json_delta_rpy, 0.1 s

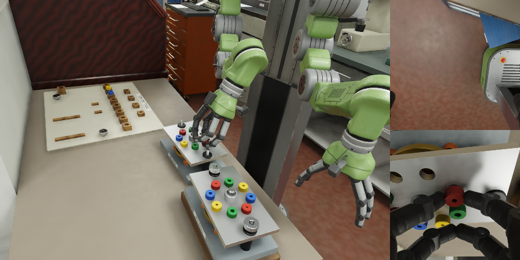R 479 137 96, 42 -14 -90, 28 96 -1, 15, tips 18 -16 146, 18 15 146, -18 7 142, -18 -4 142. L 358 467 72, 0 0 -100, 0 -100 0, 126, tips 18 74 147, 18 -74 147, -18 -74 147, -18 74 147. Base. Camera 914 590 520, -57 -63 -53, -77 64 7

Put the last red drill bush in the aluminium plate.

{"right": {"position": {"x": 0.0, "y": 0.0, "z": 0.5}, "grip": 0.00, "thumb": {"thumb_x": 0.0, "thumb_y": -6.5, "thumb_z": 2.5}, "index": {"index_x": 0.0, "index_y": 10.0, "index_z": 4.0}, "middle": {"middle_x": 0.0, "middle_y": 5.0, "middle_z": 2.0}, "ring": {"ring_x": 0.0, "ring_y": -5.0, "ring_z": 2.1}}}
